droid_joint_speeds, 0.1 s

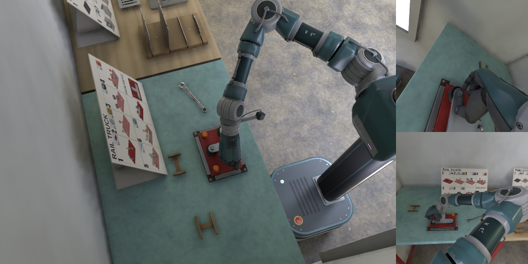R joints 101 51 -124 107 114 -31 -40, 483 -99 51, 1 -1 -100, 23 97 0, 7, tips 17 31 107, 18 63 107, 7 43 74, -10 40 66, -21 39 59. Torso joints 716. Base. Camera 730 291 1245, -12 -40 -91, -96 29 0

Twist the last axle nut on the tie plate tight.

[-0.56, -0.31, 0.77, -0.73, 0.73, -1.46, -2.12, 0.92, 0.000, 0.000, 0.000, 0.000, 0.000, 0.000, 0.000, 0.000, 0.000, 0.000, 0.000, 0.000, 0.000, 0.000, 0.000, 0.001, 0.000, 0.000, 0.00]
